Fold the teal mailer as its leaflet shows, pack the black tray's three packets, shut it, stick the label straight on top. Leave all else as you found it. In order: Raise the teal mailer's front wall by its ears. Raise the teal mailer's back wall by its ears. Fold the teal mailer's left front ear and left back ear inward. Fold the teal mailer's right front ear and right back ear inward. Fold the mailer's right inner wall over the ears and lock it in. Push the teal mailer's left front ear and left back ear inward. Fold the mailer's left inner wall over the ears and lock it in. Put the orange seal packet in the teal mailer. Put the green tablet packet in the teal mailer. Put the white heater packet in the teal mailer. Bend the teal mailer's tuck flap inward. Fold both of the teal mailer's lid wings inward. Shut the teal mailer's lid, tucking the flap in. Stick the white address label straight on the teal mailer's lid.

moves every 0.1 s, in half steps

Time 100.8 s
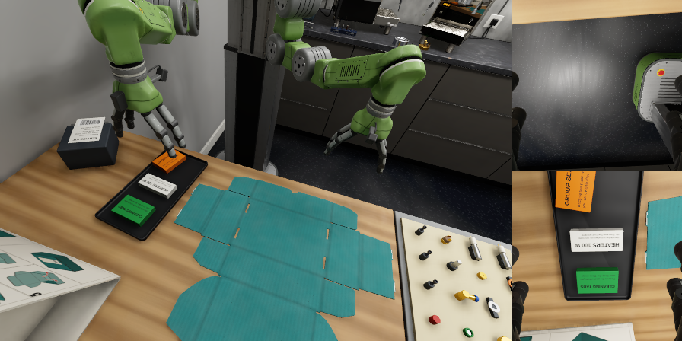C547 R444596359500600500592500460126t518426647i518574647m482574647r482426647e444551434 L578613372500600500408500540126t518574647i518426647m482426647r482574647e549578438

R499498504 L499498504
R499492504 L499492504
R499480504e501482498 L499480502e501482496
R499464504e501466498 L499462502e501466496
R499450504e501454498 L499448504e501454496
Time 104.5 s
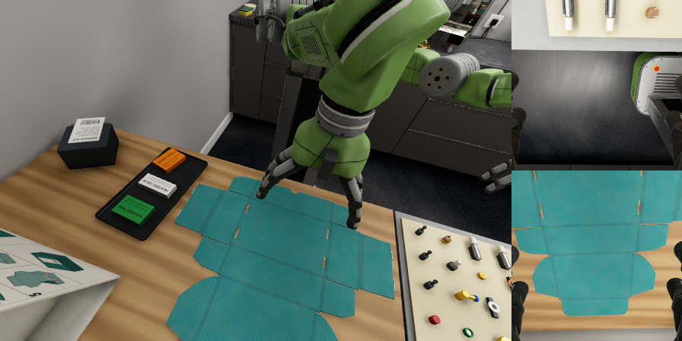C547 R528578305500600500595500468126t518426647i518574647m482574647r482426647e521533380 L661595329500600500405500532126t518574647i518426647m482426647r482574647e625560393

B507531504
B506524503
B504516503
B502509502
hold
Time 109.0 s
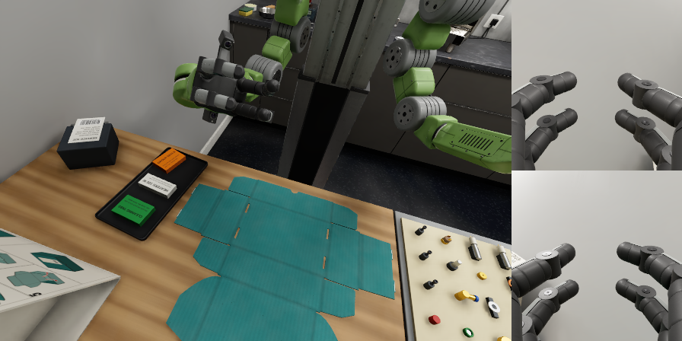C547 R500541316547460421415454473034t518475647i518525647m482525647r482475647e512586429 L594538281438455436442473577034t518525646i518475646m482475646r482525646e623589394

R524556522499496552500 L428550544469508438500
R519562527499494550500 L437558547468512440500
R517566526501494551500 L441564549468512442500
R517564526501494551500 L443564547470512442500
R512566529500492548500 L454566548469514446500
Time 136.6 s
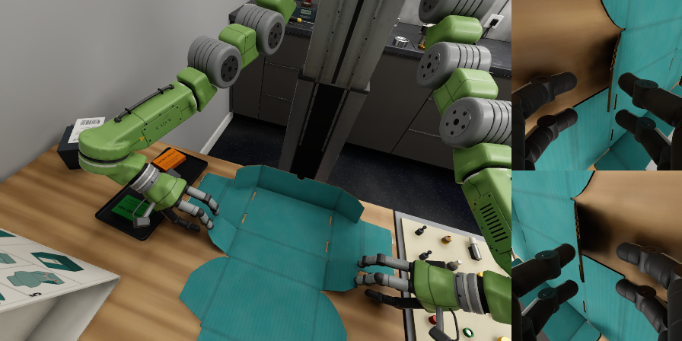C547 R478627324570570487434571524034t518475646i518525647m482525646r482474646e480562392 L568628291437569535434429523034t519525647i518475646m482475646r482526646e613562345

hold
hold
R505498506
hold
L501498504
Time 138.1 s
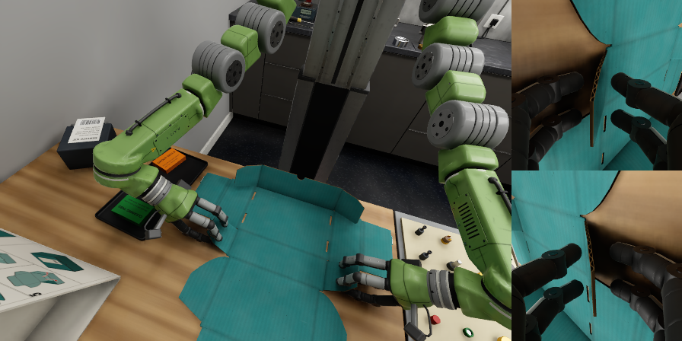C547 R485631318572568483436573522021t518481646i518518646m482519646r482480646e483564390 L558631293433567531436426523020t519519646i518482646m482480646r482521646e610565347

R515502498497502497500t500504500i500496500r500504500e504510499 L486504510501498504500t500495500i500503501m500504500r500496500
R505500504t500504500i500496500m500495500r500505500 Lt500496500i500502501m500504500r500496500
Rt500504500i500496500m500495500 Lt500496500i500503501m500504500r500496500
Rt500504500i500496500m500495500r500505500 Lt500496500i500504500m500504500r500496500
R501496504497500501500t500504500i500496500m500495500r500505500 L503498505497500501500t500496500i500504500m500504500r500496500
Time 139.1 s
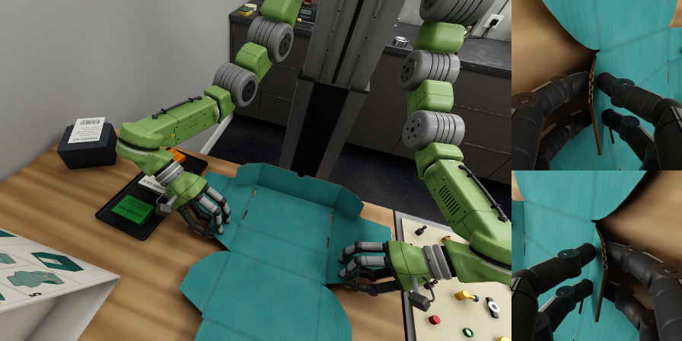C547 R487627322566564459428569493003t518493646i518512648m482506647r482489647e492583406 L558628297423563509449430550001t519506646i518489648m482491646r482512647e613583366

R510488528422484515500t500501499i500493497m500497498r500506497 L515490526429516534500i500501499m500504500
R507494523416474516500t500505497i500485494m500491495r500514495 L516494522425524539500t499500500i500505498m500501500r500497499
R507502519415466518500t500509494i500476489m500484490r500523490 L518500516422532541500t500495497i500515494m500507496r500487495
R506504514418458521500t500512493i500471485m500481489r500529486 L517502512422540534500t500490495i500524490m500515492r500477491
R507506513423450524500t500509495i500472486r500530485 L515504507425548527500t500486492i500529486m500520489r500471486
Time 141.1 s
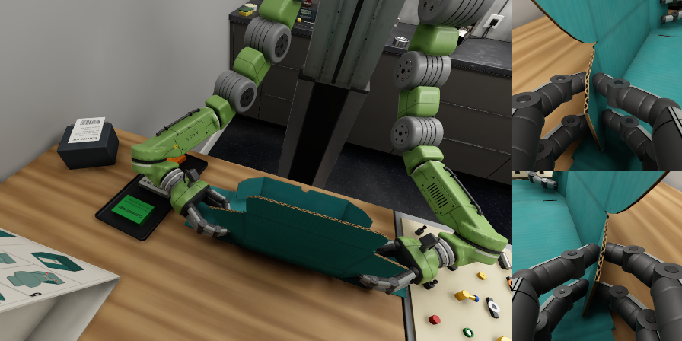C547 R491627319577529444444490418000t519497644i518511646m482500644r482486649e492591411 L566626295406527481483509598000t519502645i518489648m482497644r482511647e621598383

hold
hold
L501500504t499494497i500515493m500511494r500487494
L502498507t500499500i500502500m500501500r500499500
L506496506t500501500i500499500m500499500r500501500
Rt499510495i500478491r500531483 L517494505t500501500i500499500m500499500r500501500
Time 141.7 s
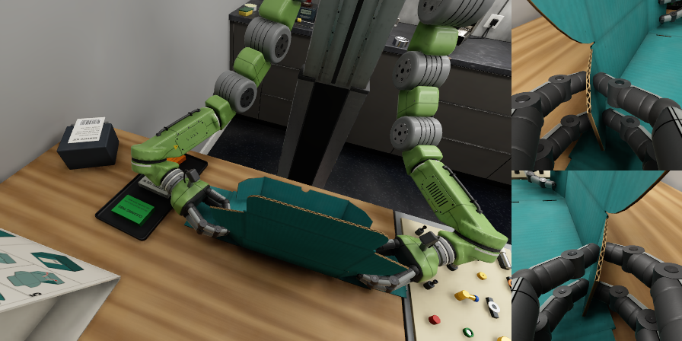C547 R491627319577529444444490418000t519497644i518511646m482500644r482486649e492591411 L566626296406527481483509598000t519503645i518488648m482496645r482512647e621599384

L549486511500502500500t500502499i500499499m500498499r500501499
L576478519501506496500t500502499i500498499m500498499r500502499
Rm500484490 L571488535504526480500t500510501i500493499m500491501r500507500
L551502545507548463500t500516501i500489499m500484502r500512500
L536512547509558452500t500520501i500485499m500480502r500516500
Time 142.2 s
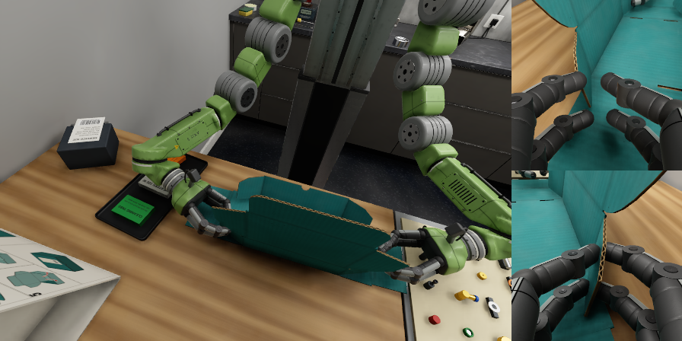C547 R491627319577529444444490418000t519497644i518511647m482501644r482487648e492591411 L581624303408540498502508600016t519514646i518482647m482487645r482519647e625595380

L526516544509558452500t500520501i500484500m500479502r500518500
L514510528505538470500t500519501i500482500m500479501r500518500
L505502510504516487500t500519500i500482500m500480500r500519499
L501498504501504496500t500518500i500481500m500480500r500519500
Lt500518500i500481500m500480500r500519500
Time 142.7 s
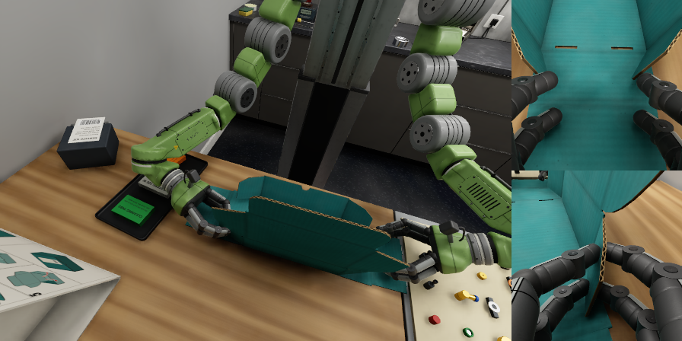C547 R491627318577529444444491418000t519497644i518511647m482501644r482487648e492591411 L585627309423559524529500596072t519544647i518456647m482457647r482546647e624588371

R501500503499500502500 Lt500519500i500481500m500481500r500519500
Lt500519500i500481500m500481500r500518500
Lt500518499i500482499m500482499r500516499
Ri501478491m501483490r501531482 Lt499511500m500487499
hold
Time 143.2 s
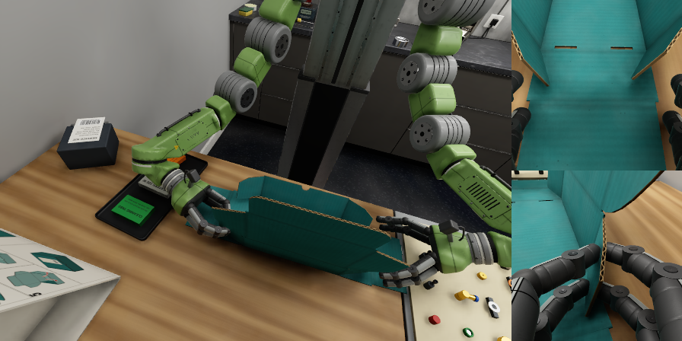C547 R491627318577529444444491418000t519497644i518511647m482501644r482487648e492591411 L585627309423559524529500596126t519572646i518428647m482428647r482572646e624588371

Lt500503500i500498500
Lt500501500
hold
L499500502
Lt500501500i500499500m500498500r500502500
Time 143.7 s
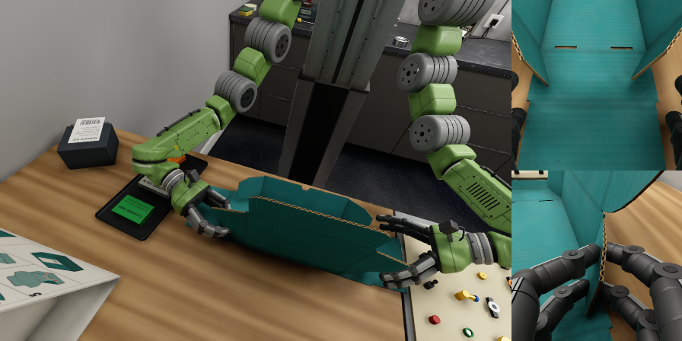C547 R491627318577529444444491418000t519497644i518511647m482501644r482487648e492591411 L584627309423559524529500596126t518574647i518426646m482426646r482574646e624588371

Lt500509495i500491496m500491496r500509496
Lt500518488i500481489m500481489r500519489
Lt500524483i500476485m500476485r500524485
Lt500519485i500480486m500480486r500521486
hold
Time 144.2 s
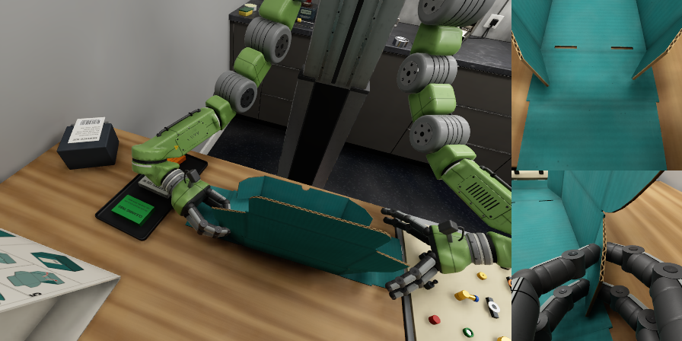C547 R491627318577529444444491418000t519497644i518511647m482501644r482487648e492591411 L584628309423559524529500596126t518598631i518403633m482403633r482597633e624588371

Lt500503496m500495495
Li500498498
Li500499499
L489504507501500503500
Rt499509496i501479491r501531482e499496497 L472514516503500505500e491520510
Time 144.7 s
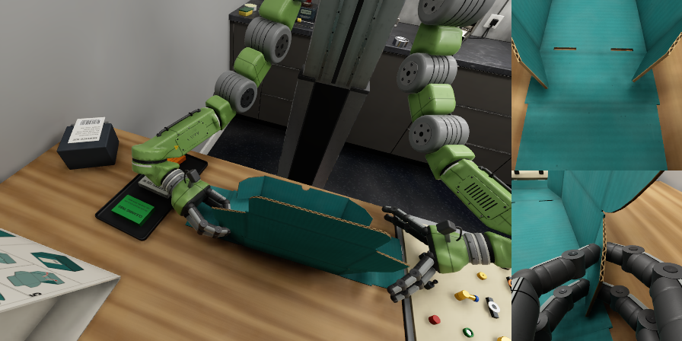C547 R491627318577529444444491418000t519497644i518511647m482501644r482487648e492591411 L584628309422558524529500596126t518600627i518398629m482399630r482602629e624588371

L456520522503500509500
L443520522504500514500
L439514521505498516500
L442506520505498516500
L446500519503500516500
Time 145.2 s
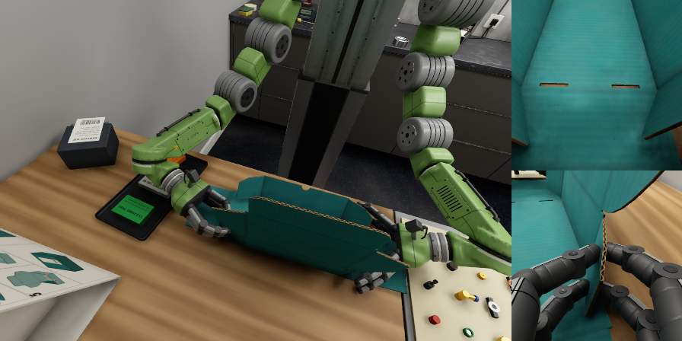C547 R491627318577529444444491418000t519497644i518511647m482501644r482487648e492591411 L568632315415547526529499596126t518600627i518398629m482399630r482602629e620594375

L451498516502500513500
L456498514503500511500
Ri501479491m501482489r501532481 L465498510503500509500
L474498509502500507500
L481498507501500504500
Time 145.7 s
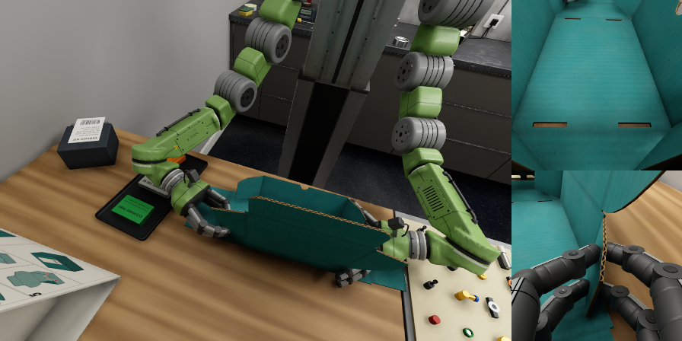C547 R491627318577529444444491418000t519497644i518511647m482501644r482487648e492591411 L558631317412539527529499596126t518601627i518397628m482399630r482602629e617595377

hold
L494498505t500501500
R504500501
hold
hold
L523490494i500501501
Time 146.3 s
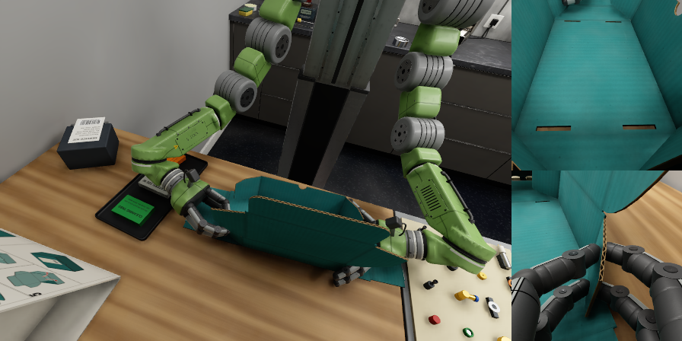C547 R491627318577529443444491418000t519497644i518511647m482501644r482487648e492591411 L557631318411538527529499596126t518602626i518397628m482399630r482602629e617595377

L547484490497500495500t500499500
L562490490495498488500t500499500
L563500494495496482500
L562502496494496477500
L562500496494496477500
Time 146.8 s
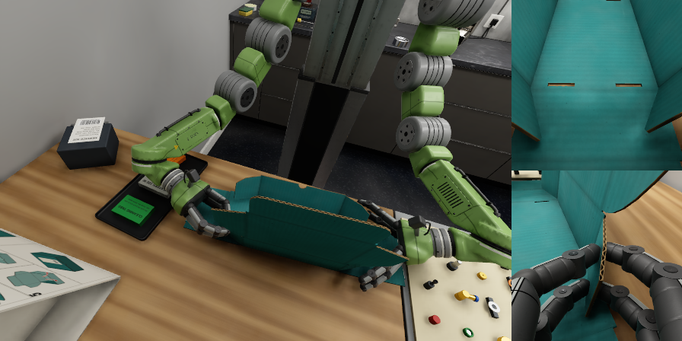C547 R491627318577529444444491418000t519497644i518511647m482501644r482487648e492591411 L572630315416549523526500597126t518601627i518398629m482399630r482602629e621594378

L561492494495498482500
L555482490496500486500
L533486494
Ri501479492m501482489r501532481 L511494499
hold
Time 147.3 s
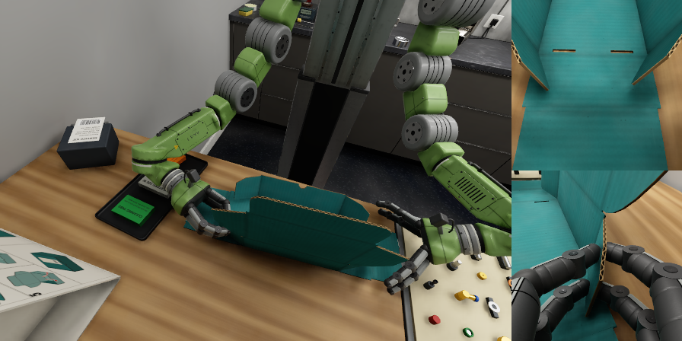C547 R491627318577529444444491418000t519497644i518511647m482501644r482487648e492591411 L582628313421558521525500597126t518601627i518398629m482399630r482602629e624592377

hold
L489506509501500503500
L474512515501500504500
L457516518501500509500
L442514518504500514500
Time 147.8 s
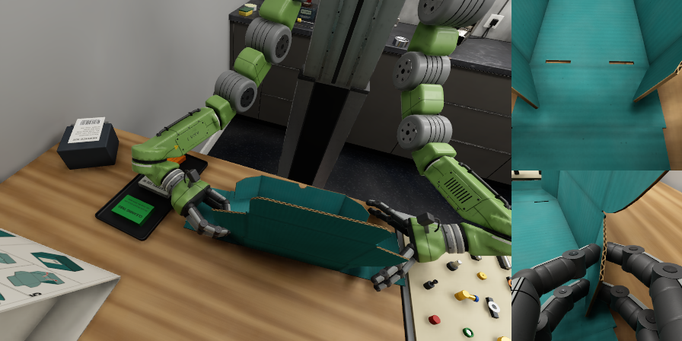C547 R491627318577529444444491418000t519497644i518511647m482501644r482487648e492591411 L577631315419555521525500597126t518601627i518398629m482399630r482602629e622594379

L438510516505498518500
L441504515503498518500
L448500513503500516500
L455498511503500511500
L461498511501500509500
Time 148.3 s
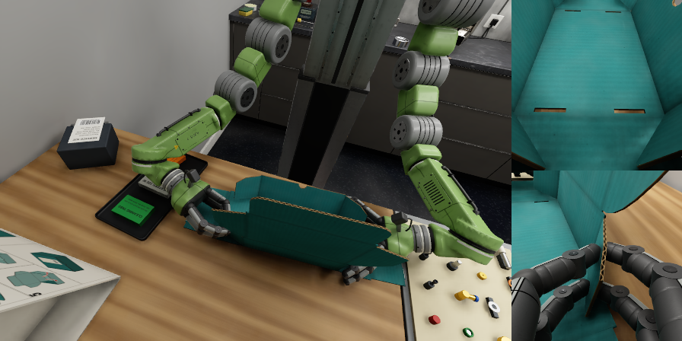C547 R491627318577529444444491418000t519497644i518511647m482501644r482487648e492591411 L561632319412542523525500597126t518601627i518398629m482399630r482602629e618596381

L470498509501500509500
L479498508i500500499
L486498506501500503500
hold
hold
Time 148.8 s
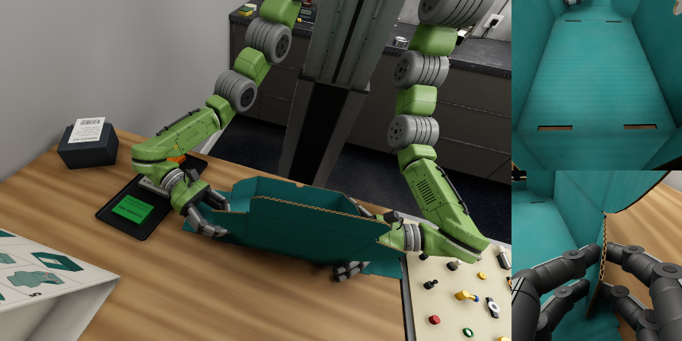C547 R491626319577529443444490418000t519497644i518511647m482501644r482487648e492591411 L557631320410538523524499597126t518601627i518400630m482399630r482602629e617597382

Lt500501500i500497498
Ri501479491m501482489r501532481
L501498503i500496498
L522490496i500498499
L547484491497500495500t500499500
L561490494495498488500i500502501
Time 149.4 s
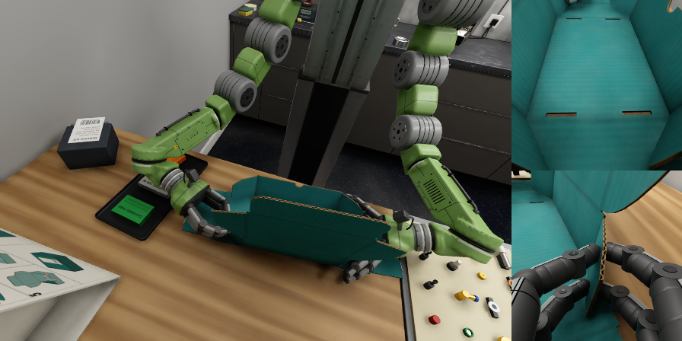C547 R491626318577529444444490418000t519497644i518511647m482501644r482487648e492591411 L563629319411540522524500597126t518601627i518395627m482399630r482602629e618596382

Ri501479491m501482488r501532481 L563500499495496482500i500502501
Ri501479491m501482488r501532481e501496498 L563502499496494478500e513506510
Ri501479491m501482489r501532481 L563502499496494478500
Ri501479491m501482489r501532481 L562492496495498482500
L554482494498500487500
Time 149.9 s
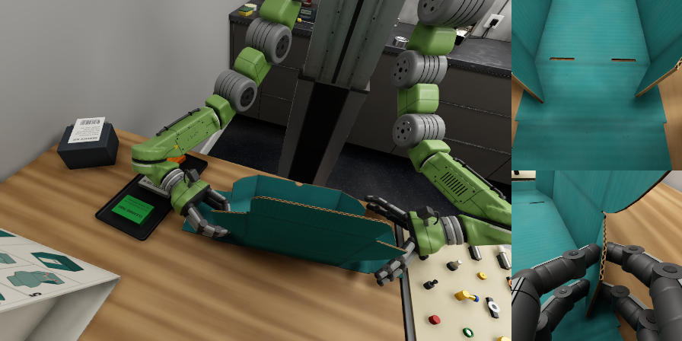C547 R491626318577529444444491418000t519497644i518511647m482501644r482487648e492591411 L579629318419556517520500598126t518601627i518398628m482399630r482602629e622597384

L533486496
Ri501479491m501482489r501531481 L513494500
Ri501479491m501482489r501531481
Ri501479491m501482489r501531481 L500498500498500499500
Ri501479491m501482489r501531481
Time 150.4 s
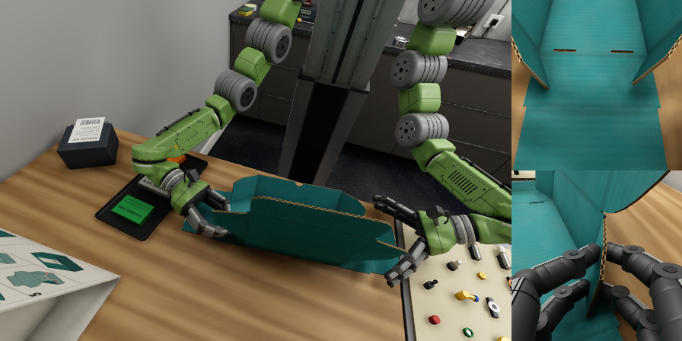C547 R491626318577529444444491418000t519497644i518511647m482501644r482487648e492591411 L582628317420558516520500598126t518601627i518398628m482399630r482602629e623595383

Ri501479491m501482489r501531481
Ri501479491m501482489r501531481 L499500504
Ri501479491m501482489r501531481 L487506508501500503500
Ri501479491m501482489r501531481 L471514512503500505500
Ri501479491m501482489r501531481 L456516514501500511500
Ri501479491m501482489r501531481 L443516514502500513500
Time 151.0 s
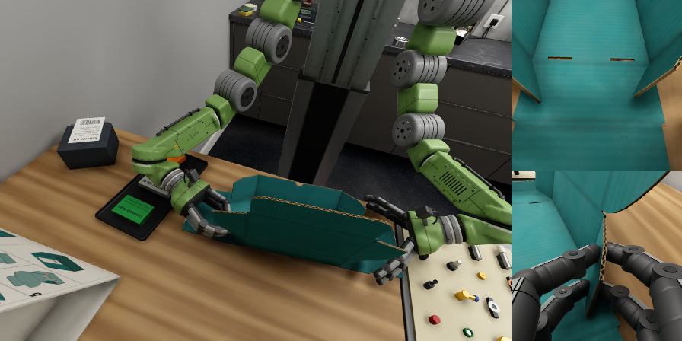C547 R491626318577529444444491418000t519497644i518511647m482501644r482487648e492591411 L576631319418554517520500598126t518601627i518398628m482399630r482602629e622597385

Ri501479491m501482489r501531481 L439510515503500516500
Ri501479491m501482489r501531481 L440504513503500518500
Ri501479491m501482489r501531481 L448498511503500516500
Ri501479491m501482489r501531481 L455498509502500513500
Ri501479491m501482489r501531481 L462498509501500511500
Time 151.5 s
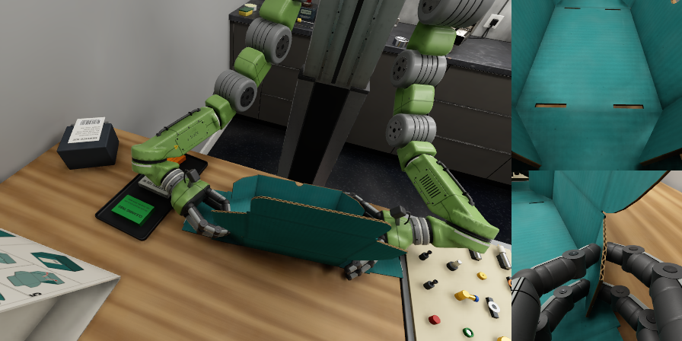C547 R491626318577529444444491418000t519497644i518511647m482501644r482487648e492591411 L561632322411542519521500598126t518601627i518398628m482399630r482602629e618599387

Ri501479491m501482489r501531481 L469498507501498509500
Ri501479491m501482489r501531481 L477498506
Ri501479491m501482489r501531481 L486498506499500502500
Ri501479491m501482489r501531481 L491498503499502502500
Ri501479491m501482489r501531481
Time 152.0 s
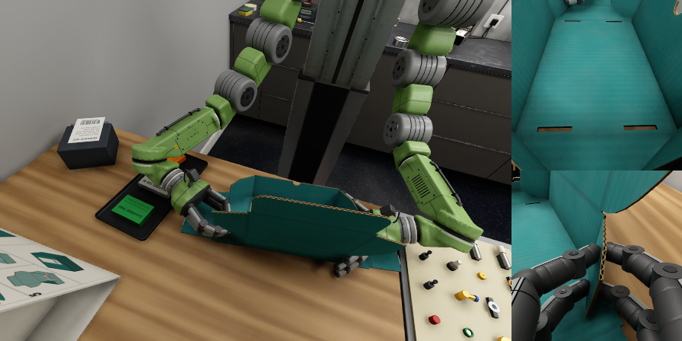C547 R491626319577529444444491418000t519497644i518511647m482501644r482488648e492591411 L556631323409538518520500598126t518601627i518397628m482399630r482602629e617600388

Ri501479491m501482489r501531481
Ri501479491m501482489r501531481
Ri501479491m501482489r501531481
Ri501479491m501482489r501531481 Lm500503502r500497502
Ri501479491m501482489r501531481 L495500503499496497500m500510505r500490505
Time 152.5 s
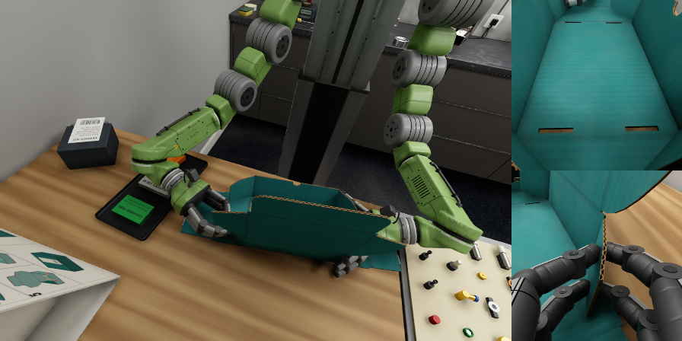C547 R491626318577529443444491418000t519497644i518511647m482501644r482488648e492591411 L556631322409537518520500598126t518601627i518397628m482401631r482601630e617600388

Ri501479491m501482489r501531481 L492500504499490497500m500513508r500487507
Ri501479491m501482489r501531481 L496498505m500508504r500489506
Ri501479491m501482489r501531481 L500496506500498500500m500505504r500496503
Ri501479491m501482489r501531482 L503496503t500497503i500504504m500503502r500497502
Ri501479491m501482489r501531482 L505496504t500492506i500512509m500511506r500490506
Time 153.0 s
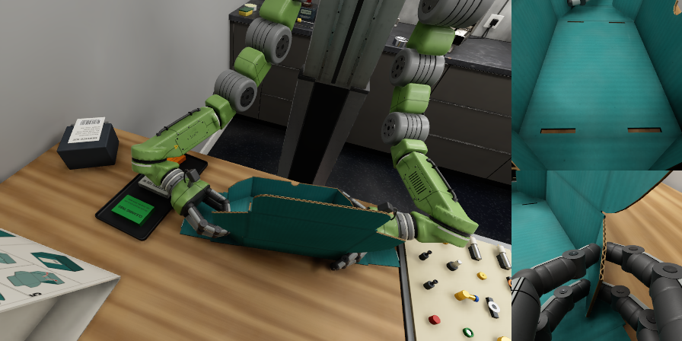C547 R491626318577529443444490418000t519497644i518511647m482501644r482488648e492591411 L555631323409538515516500599126t518601627i518398629m482412637r482591636e617601391

Ri501479491m501482489r501531482 L509496505t500495504i500507506m500505503r500495503
Ri501480491m501482489r501531482 L508496507t500496502i500506504m500505502r500494503
Ri501480492m501481489r501530482 L507496504r500494502
Ri501480492m501481489r501530482 L508496502
Ri501480492m501481489r501530482 Lt500499501i500504502
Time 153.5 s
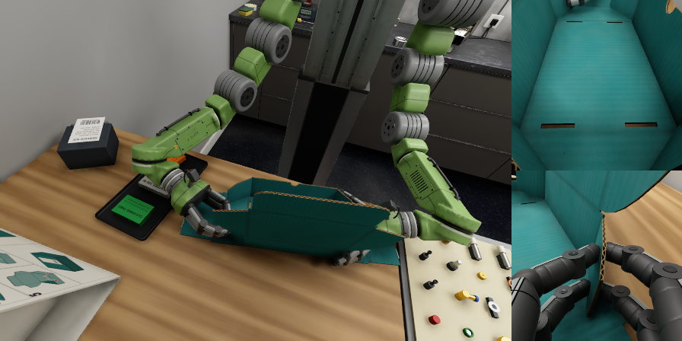C547 R491626318577529444444490418000t519497644i518511647m482502644r482488648e492591411 L557631324409538515516500599126t518595631i518404633m482418640r482586638e618601392

Ri501480492m501481489r501531482 Li500503502r500496502
Ri501480492m501481489r501531482
Ri501480492m501481489r501531482
Ri501480492m501481489r501531482 Li500502502
Ri501480492m501481489r501531482
Ri501480492m501481489r501531482 L502498501
Ri501480492m501481489r501530482 L503498499i500503502
Ri501480492m501481489r501530482
Ri501480492m501481489r501531482 Lt500498502i500505503m500502502r500494504
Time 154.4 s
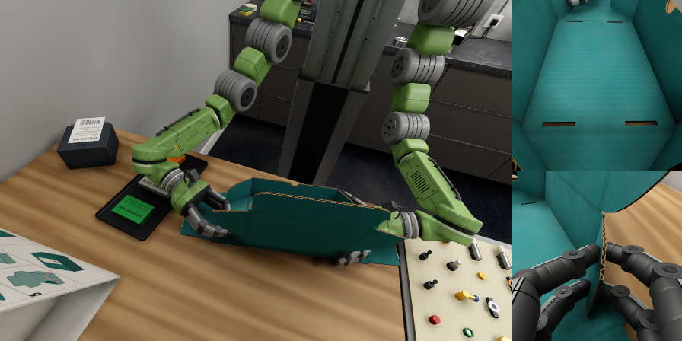C547 R491626318577529444444490418000t519497644i518511647m482502644r482488648e492591411 L557630324409538515516500599126t518594632i518405634m482419640r482586638e618601392

Ri501480492m501481489r501531482 Li500504502
Ri501480492m501481489r501531482
Ri501480492m501481489r501530482 Li500501501m500502501
Ri501480492m501481489r501530482
Rt499509495i501480492m501481489r501530482 Lt500499500
Ri501480492m501481489r501530482 Li500502501
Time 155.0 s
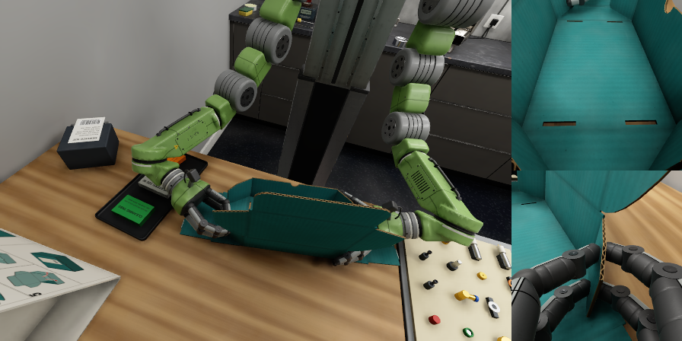C547 R491626318577529444444490418000t519497644i518511647m482502644r482488648e492591411 L558630324409538515516499599126t518593633i518406635m482419642r482586639e618601392

Ri501480492m501481489r501530482 L499498502
Ri501480492m501481489r501530482 Li500503501
Ri501480492m501481489r501530482 Li500502501
Ri501480492m501481489r501530482 Lm500502501
Ri501480492m501481489r501530482 Li500501501
Ri501480492m501481489r501530482
Ri501480492m501481489r501530482
Ri501480492m501481489r501530482
Ri501480492m501481489r501530482
Ri501480492m501481489r501530482 Lm500503501
Ri501480492m501481489r501530482
Ri501480492m501481489r501530482
R501502503499500502500i501480492m501481489r501530482 L500498500r500494503
R503502505497502503500i501480492m501481489r501530482 L499500496t500498501i500504502m500504502r500492503
R502502507492504504500i501480492m501481489r501530482 L497500491500502500500i500505503m500506503r500491504
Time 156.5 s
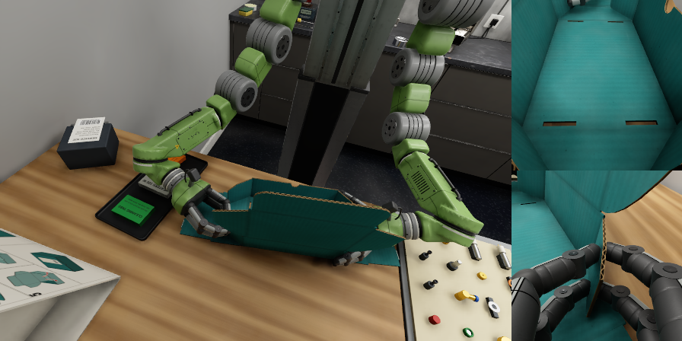C547 R491626319576528442443489419000t519497644i518511647m482501644r482488648e492591411 L557631323409538515516499599126t518592633i518408636m482420642r482586639e618601391

R502504507491506503500i501479491m501481488r501530482 L497500484500506500500t500497502m500507503r500489505
R504504508491510503500i501479491m501481489r501530482 L496500480500508500500t500497502i500504502m500508503r500488505
R504504508490512505500i501479491m501481489r501530482 L495500475500510500500t500496502i500504502m500509503r500486506
R504504508492512506500i501479491m501481489r501531482 L495500475500510500500i500504503m500510504r500484507
R505504506492510504500i501479491m501482489r501531482 L496500474498510499500t500497502i500508505m500510504r500482507
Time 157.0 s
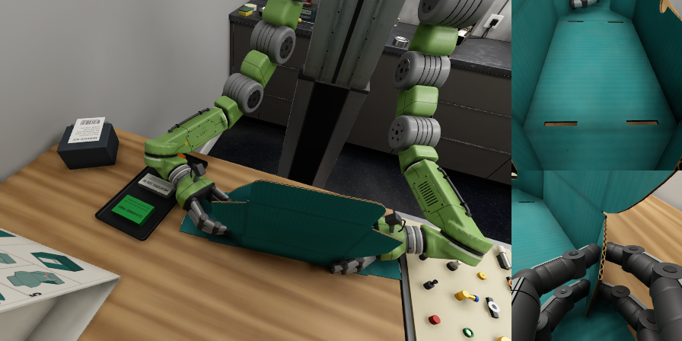C547 R491627320570524432435481426000t518497644i518511647m482501644r482488648e497596418 L557631318410538523524499597126t518589635i518414639m482423643r482585639e617597381

R506502506495510503500i501479491m501482489r501531482 L495500475498510499500i500509505m500512504r500480508
R505502504497510501500i501479491m501482489r501530482 L495500475500510500500t500497502i500505503m500508503r500485507
R505500504499508502500i501479491m501482489r501530482 L497500482500510500500t500500501i500499500m500504501r500489505
R506500502501506503500i501479491m502482489r501530482 L497500489t500502499i500495497m500499500r500492504
R504500501i501480491m502482489r501530482 L499498497498504499500t500505497i500493496m500497499r500495502
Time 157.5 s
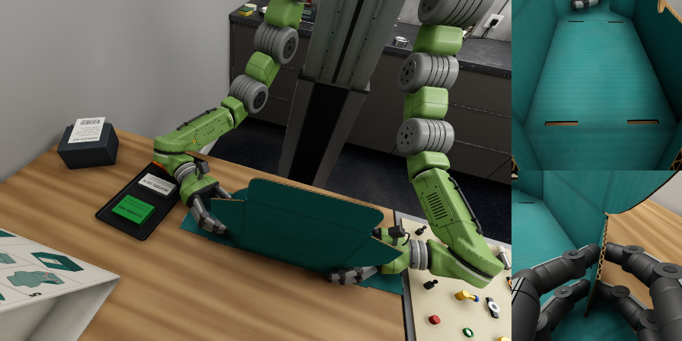C547 R491627320564523427429480432000t518497644i518511647m482501644r482488648e502600423 L556631313412538529531500595126t518589636i518414640m482423643r482586639e616591370

Ri501479491m502482489r501530482 L501498504t500505497i500493495m500495498r500498501
Ri501479492m502482490r501531482 Lt500504497i500493495m500495497r500499500
Ri501479492m502482490r501530482 L503498505500500500500t500499500i500501500m500502501r500494503
Ri501479492m502482490r501530482 Lt500499501i500501501m500502501r500495503
Ri501479491m502482489r501530482 Lt500496503i500505503m500505503r500493504
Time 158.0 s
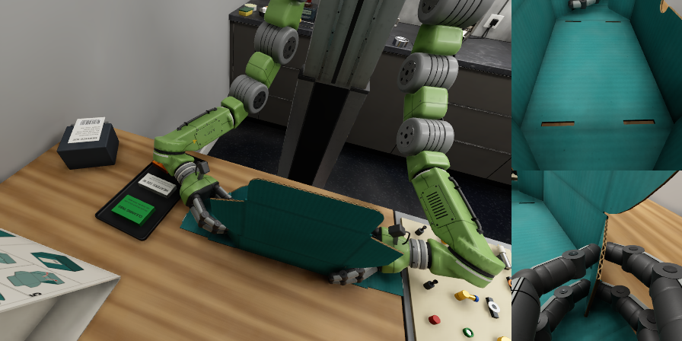C547 R491627320564523427429480432000t518497644i518511648m482501644r482488648e502600423 L556630313412538530532500595126t518592633i518410636m482419641r482584640e616591370

Ri501479491m502482489r501530482 Li500504502m500505503r500493504
Ri501479491m502482489r501530482 Lt500496503i500504502m500506503r500492504
Ri501479491m502482489r501530482 Lt500497502i500504502m500507503r500491504
Ri501479491m502482489r501530482 Lt500499501i500501501m500503502r500496502
Ri501479492m502482490r501530482 Lt500501499i500499500m500499500r500501500
Ri501479492m502482490r501530482 L499498502500498500500m500501500r500501500
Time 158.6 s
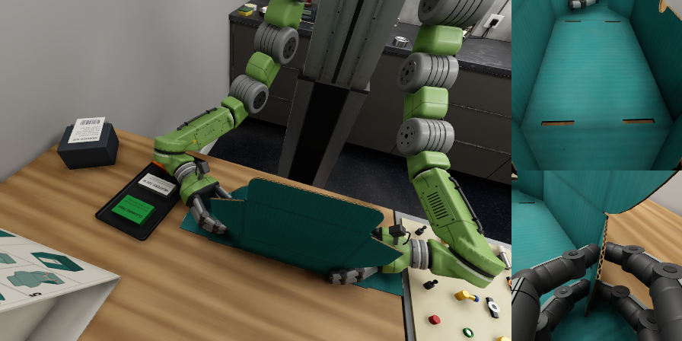C547 R491627320564523427429480432000t518497644i518511647m482501644r482488648e502600423 L557630313412538530532500595126t518589636i518413638m482419642r482583641e616591370

Ri501479492m502482490r501530482 L501498504500496500500m500501500r500499500
R506500502i501479491m502482489r501530482 L501500504500496500500
Ri501479491m502482489r501530482 L501498503500496500500
Ri501479491m502482489r501530482 L501498503500494500500
R504502499i501479491m502482490r501531482 L501498503500494500500t500499501
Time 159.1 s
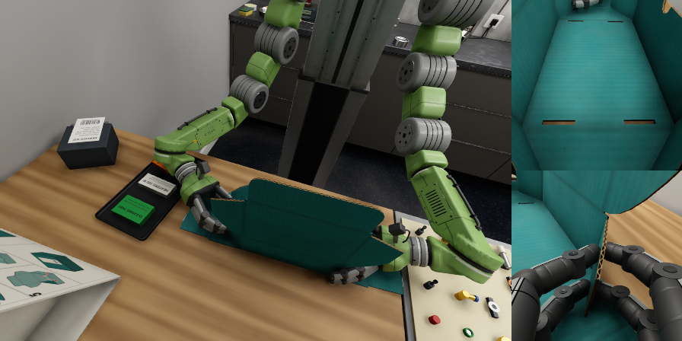C547 R491627321564523427429480432000t518497644i518511647m482501644r482488648e502600423 L557630314412538527529500596126t518590635i518412638m482419642r482585639e616593373

Ri501479491m502482490r501531482 L501498503500496500500r500497502
Ri501479491m502482490r501530482
Ri501479491m502482490r501530482
Ri501479491m502482490r501530482 Lr500496502
Ri501479491m502482490r501530482 Lt500498501
R505500504t499505497i501489496m501491495r501516492
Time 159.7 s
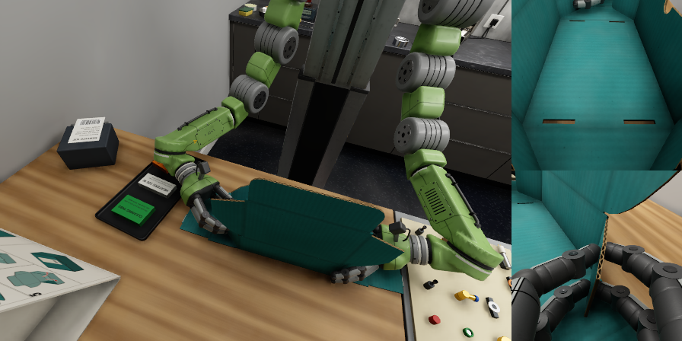C547 R491627320564523427429480432000t518497644i518511647m482501644r482488648e502600423 L557630314411538526528500596126t518590635i518412638m482419642r482585640e617593374

R505498506499500502500t500499500i500499500m500499500r500501500 Lr500496502
R501496509500500500500i500501500m500501500r500499500 Lr500495503
R496492511t500499500i500501500m500502500r500499500
R485488516508492509500t500498500i500501500m500503500r500499499
R468484523519482520500t500497500i500501499m500503500r500499499
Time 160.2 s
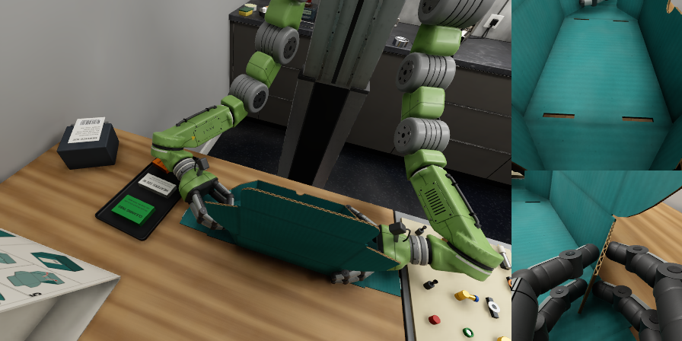C547 R491626323565526428431481430004t518495644i518515648m482503644r482483649e502600424 L557630314411538526528500596126t518589636i518411638m482419642r482583641e617593374

R460484527528474530500t500490501i500506498m500512501r500495498
R460488527534470532500t500484502i500511498m500518502r500490498 Li500502500r500496501
R466496527535468534500t500480502i500517498m500522502r500485497
R475504526537468535500t500480501i500522498m500522502r500480497 Lr500498500
R487510523537468535500t500481500i500525497m500521501r500477497 Li500502501r500499500
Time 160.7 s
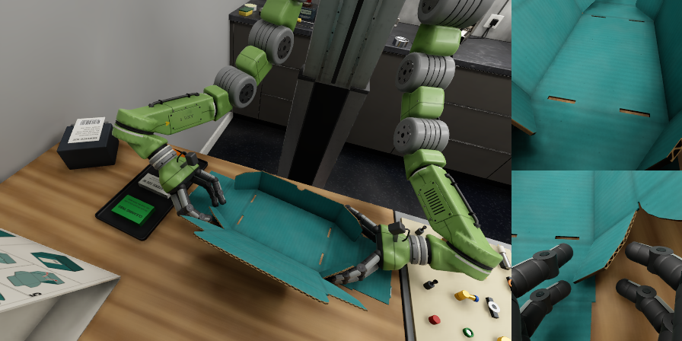C547 R481626331567565463459491409050t518470647i518536646m482528647r482464646e492589413 L557630314411538525527500596126t518589636i518411636m482420642r482581641e617594374

R491514522535468534500t500481500i500517500m500521500r500483500 Lt501500500r500500501
R494512519527474527500t500481500i500513501m500520500r500486501 Lt500501500i500503502r500501500
R499504510514486515500t500482500i500512502m500520500r500487502
Rt500485500i500511501m500516500r500489501 Li500503502r500501499
Lt500499500i500503502r500501499
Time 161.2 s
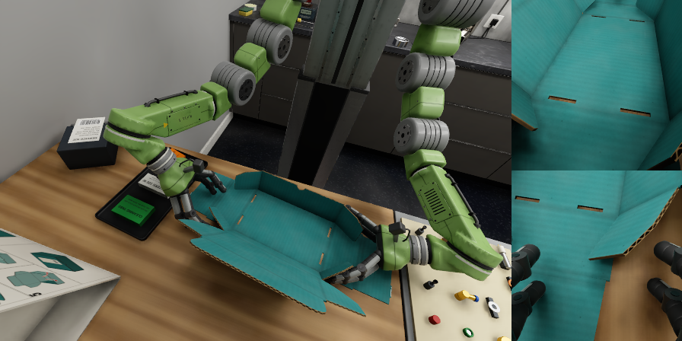C547 R479629334559579484474500404099t519442647i518558647m482557647r482442647e490582405 L557630314411538525527500596126t518590635i518411637m482420642r482582641e617594374

hold
R501498503 Li500503503
hold
Li500504502
Li500505502
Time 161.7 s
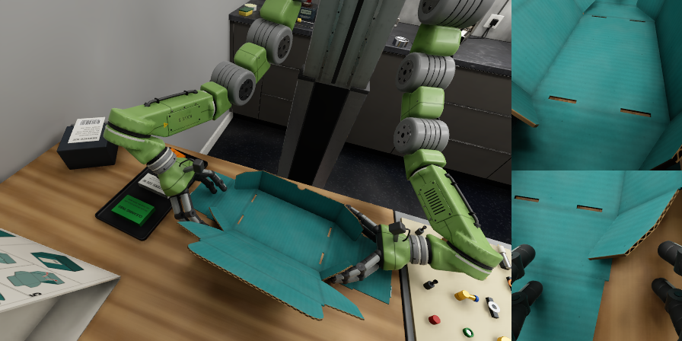C547 R479629335559579484474500404104t519440647i518560647m482559647r482440647e490582405 L557630314411538525527500596126t518590635i518411638m482420642r482583640e617594374

R499498502
hold
Lt500498501
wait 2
R504460508t500506500i500495500m500496500r500505500e500494500
R507422513t500512500i500489500m500490500r500511500e503476503 Le499496496
